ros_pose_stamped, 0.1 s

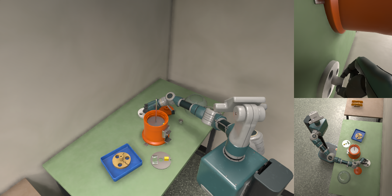R 797 -113 892, 81 19 -56, -24 97 -1, 8, tips 15 30 124, 15 62 125, 7 44 67, -10 40 59, -21 40 53. Base. Camera -162 555 1910, 64 -46 -61, -59 -81 -1
pose: {position: {x: 0.7974, y: -0.1126, z: 0.8921}, orientation: {x: -0.106, y: 0.876, z: 0.054, w: 0.467}}
gripper: {position: 0.0082}
thumb: {thumb_x: 0.0155, thumb_y: 0.0297, thumb_z: 0.1241}
index: {index_x: 0.0154, index_y: 0.0621, index_z: 0.1255}
middle: {middle_x: 0.0068, middle_y: 0.0436, middle_z: 0.0667}
ring: {ring_x: -0.0095, ring_y: 0.0401, ring_z: 0.0589}
little: {little_x: -0.0212, little_y: 0.0401, little_z: 0.0533}
base: {forward: 0.0000, left: 0.0000, turn_left: 0.000}

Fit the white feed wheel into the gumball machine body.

pose: {position: {x: 0.7971, y: -0.1128, z: 0.9059}, orientation: {x: -0.106, y: 0.876, z: 0.053, w: 0.467}}
gripper: {position: 0.0000}
thumb: {thumb_x: 0.0169, thumb_y: 0.0459, thumb_z: 0.1194}
index: {index_x: 0.0183, index_y: 0.0456, index_z: 0.1199}
middle: {middle_x: 0.0068, middle_y: 0.0435, middle_z: 0.0647}
ring: {ring_x: -0.0096, ring_y: 0.0406, ring_z: 0.0577}
little: {little_x: -0.0211, little_y: 0.0410, little_z: 0.0520}
base: {forward: 0.0001, left: -0.0001, turn_left: 0.000}
